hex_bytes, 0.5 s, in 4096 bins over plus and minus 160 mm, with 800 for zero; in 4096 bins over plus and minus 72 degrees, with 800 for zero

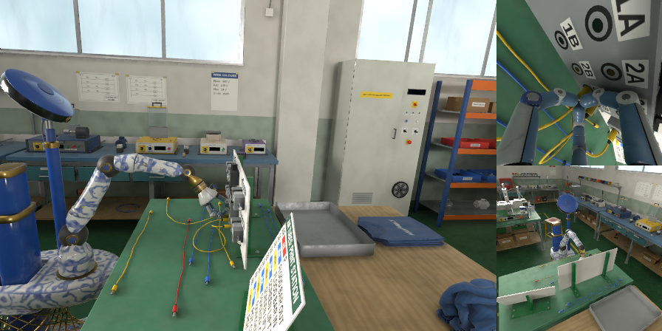R -87 553 1259, 66 74 -10, 42 -48 -77, 6, tips 0 -11 132, 9 5 130, -10 6 133. Base. Camera 647, 1 24 97, 100 -4 0

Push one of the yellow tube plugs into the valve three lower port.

7A37D878F800800800D2780074981D87A8518247568618148047FE7FF
